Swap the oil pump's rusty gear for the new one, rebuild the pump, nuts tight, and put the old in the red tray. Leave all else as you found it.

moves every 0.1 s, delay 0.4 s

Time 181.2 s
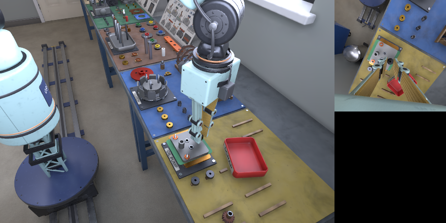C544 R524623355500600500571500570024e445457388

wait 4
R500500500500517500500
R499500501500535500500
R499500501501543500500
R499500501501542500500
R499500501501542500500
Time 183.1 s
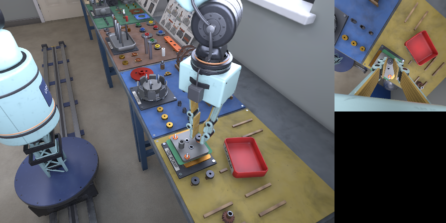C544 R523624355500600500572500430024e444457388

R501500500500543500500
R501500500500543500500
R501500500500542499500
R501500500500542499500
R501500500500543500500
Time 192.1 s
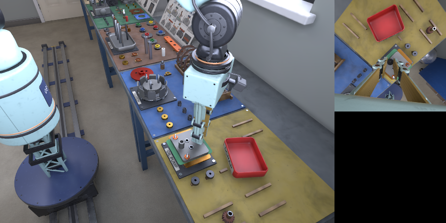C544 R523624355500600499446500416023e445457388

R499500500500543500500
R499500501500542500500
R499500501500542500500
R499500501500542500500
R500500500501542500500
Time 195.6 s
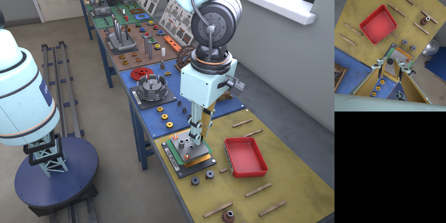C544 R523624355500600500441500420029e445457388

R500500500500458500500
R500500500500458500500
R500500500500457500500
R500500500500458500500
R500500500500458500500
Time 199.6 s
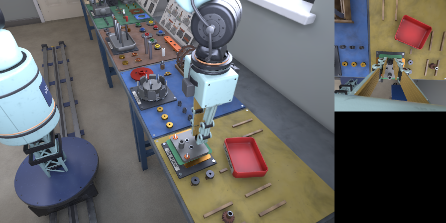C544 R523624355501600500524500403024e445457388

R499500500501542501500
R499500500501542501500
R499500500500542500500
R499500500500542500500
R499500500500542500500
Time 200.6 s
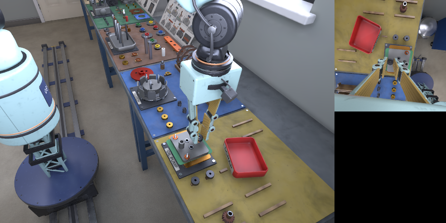C544 R523624355500600500404500471024e445458388

R500500500501542500500
R500500500500542500500
R500500501500542501500
R500500501500542500500
R500500500501542499500
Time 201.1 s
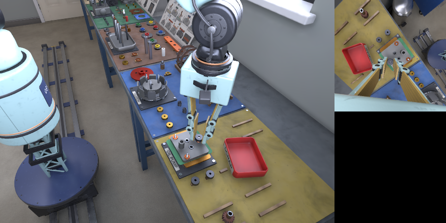C544 R523624355500600500410500545024e445458388

R500500500500542499500
R500500500500542501500
R500500500500539501510
R500500500500512500504
R500500500500480499500
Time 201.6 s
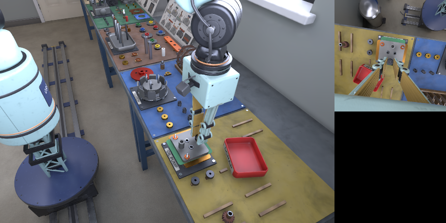C544 R523624355501600500466500594024e445458388

R500500500500461500500
R500499500500457500500
R501500500500457500500
R500500500500458500500
R500500500501458500500
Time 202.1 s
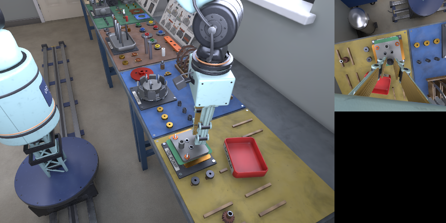C544 R523624355500600500484500599028e445458388

R500500500501458500500
R500500500500458500500
R500500500500458500500
R500500500500458500500
R500500499500458500500
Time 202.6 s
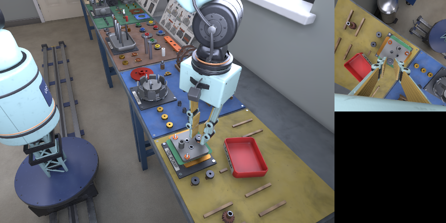C544 R523624355500600500420500560028e445458388

R500500500500458500500
R500500500500458500500
R500500500500458500500
R500500500500458500500
R500500500500458500500
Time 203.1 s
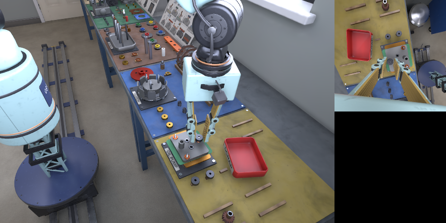C544 R523624355500600500401500488028e445458388

R500500500500458500500
R500500500500458500500
R500500500500458500500
R500500500500458500500
R500500500500457500500
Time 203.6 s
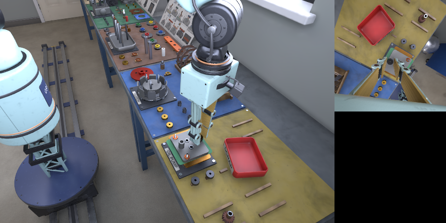C544 R523624355500600500436500423028e445458388

R500500500500458500500
R500500500500458500500
R500500500500458500500
R500500500500458500500
R500500500500458500500
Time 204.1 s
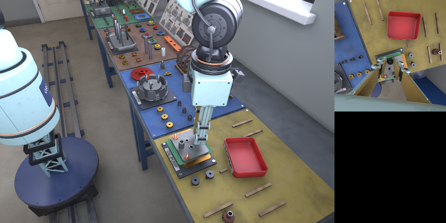C544 R523624355500600500507500400028e445458388

R500500500500458500500
R500500500500458500500
R500500500500458500500
R500500500500458500500
R500500500500458500500
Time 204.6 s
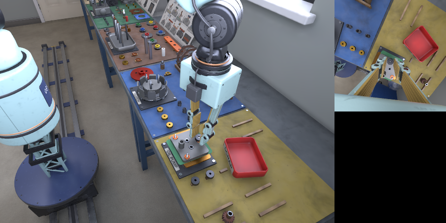C544 R523624355500600500573500432028e445458388

R500500500500458500500
R500500500500458500500
R500499500500458500500
R500500500500458500500
R500501500500458500500
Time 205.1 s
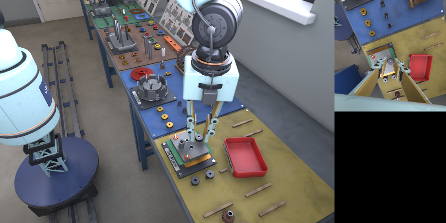C544 R523624355500600500600500501028e445458388

R500500500500463500500
R500500500500478500500
hold
hold
R500500500500517500492
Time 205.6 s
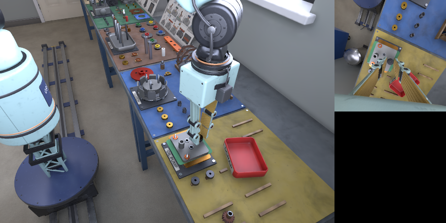C544 R523624355500600500572500569028e445458388

R500500500500534500500
R500500500500542500500
R500500500500542500500
R500500500500542500500
R500500500500543500500
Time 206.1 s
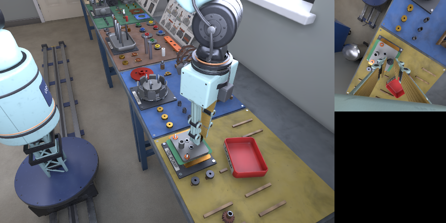C544 R523624355500600500574500568028e445458388

R500500500500543500495
R499500500500542500500
R499500500500542500500
R499500499500542500500
R499500500500542500500
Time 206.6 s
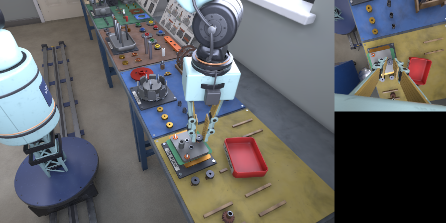C544 R523624355500600500600500498023e445458388

R499500500500542500500
R499500500500542500500
R499500500500542500500
R499500500500542500500
R499500500500543500500
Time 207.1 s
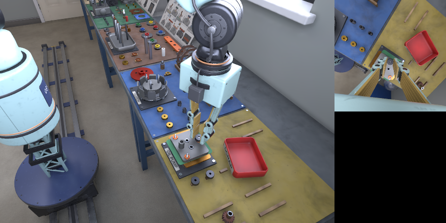C544 R523624355500600500571500430023e445458388

R499500500500542500500
R499500500500542500500
R499500500500542501500
R499500500500542501500
R499500500500542500500
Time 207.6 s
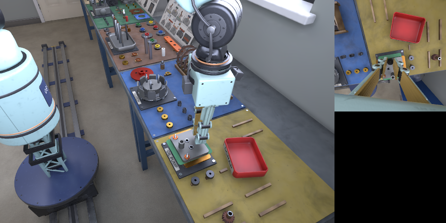C544 R523624355501600500503500400023e445457388

R499500500500542500500
R499500500500542500500
R499500500501542500500
R499500500500543500500
R499500500500543500500
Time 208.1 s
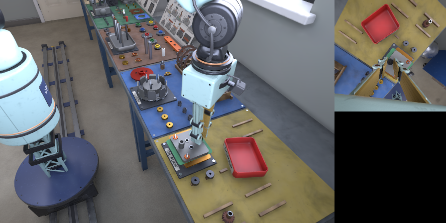C544 R523624355500600499434500425023e445458388

R499500500500542500500
R499500500500542500500
R499500500500542500500
R500500500500542500500
R500500500501542500500
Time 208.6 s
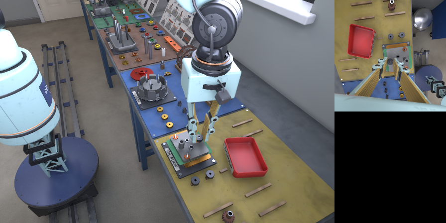C544 R523624355500600499400500492023e445458388

R500500500501542500500
R500500500500542500500
R500500500500542500500
R500500500500542500500
R500500500500542500500
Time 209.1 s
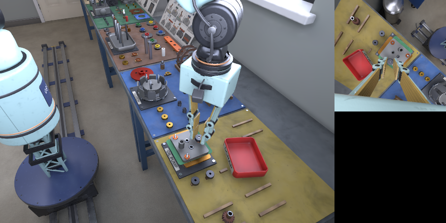C544 R523624355500600500422500563023e445458388

R500500500500542500500
R500500500500530500510
R500500500500499500505
R500500500500471500500
R500500500500458500500
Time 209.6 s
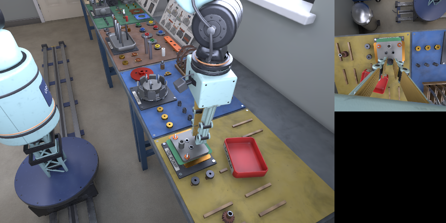C544 R523624355500600500486500599023e445458388

R500500500500457500500
R500500500500457500500
R500500500500457500500
R500500500500457500500
R500500500500458500500
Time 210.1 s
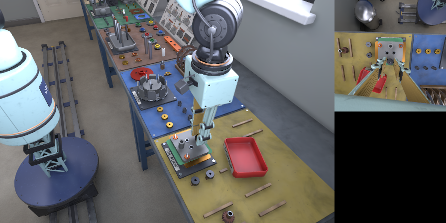C544 R523624355500600500463500593029e445458388

R500501500500458500500
R500500500500458500500
R500500500500458500500
R500500500500458500500
R500500500500458500500
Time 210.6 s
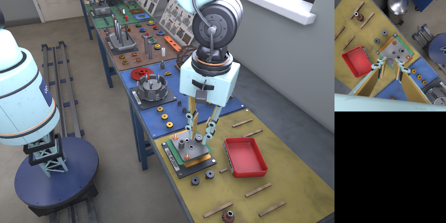C544 R523625355500600500409500541029e445458388

R500500500500458500500
R500500500500458500500
R500500500500458500500
R500500500500457500500
R500500500500457500500
